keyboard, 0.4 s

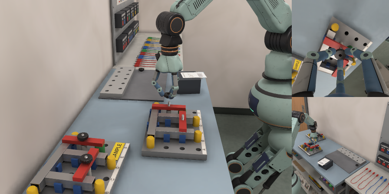R 82 398 918, 1 100 0, 99 -1 -12, 26, tips 0 -22 146, 18 11 146, -18 10 146. Base. Camera 1370, 0 41 91, 100 0 0

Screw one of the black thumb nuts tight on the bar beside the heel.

> f3 s4 x15
